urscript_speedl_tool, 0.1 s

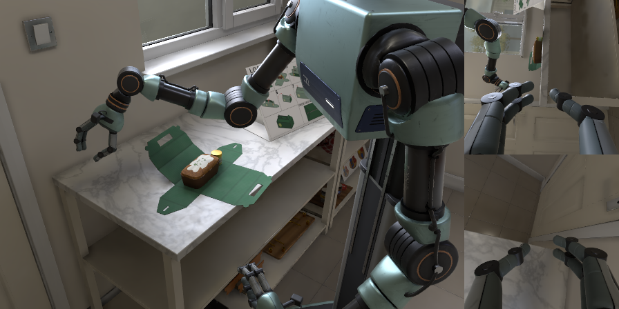R -400 563 962, -54 81 -23, -83 -45 33, 35, tips 0 -27 146, 12 26 147, -12 26 147. L 39 748 674, -44 0 90, 0 100 0, 24, tips 0 21 146, 12 -20 147, -12 -20 147. Base. Camera 748, 0 51 86, 100 -1 0

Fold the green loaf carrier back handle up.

speedl(in_tool([0.000, 0.000, 0.000, 0.00, 0.00, 0.00]), a=5) # right
rq_move(182) # right
set_thumb([0.000, 0.000, 0.000]) # right
set_index([0.000, 0.000, 0.000]) # right
set_middle([0.000, 0.000, 0.000]) # right
speedl(in_tool([0.000, 0.000, 0.000, 0.00, 0.00, 0.00]), a=5) # left
rq_move(205) # left
set_thumb([0.000, 0.000, 0.000]) # left
set_index([0.000, 0.000, 0.000]) # left
set_middle([0.000, 0.000, 0.000]) # left
set_base([0.001, 0.000, -0.01])
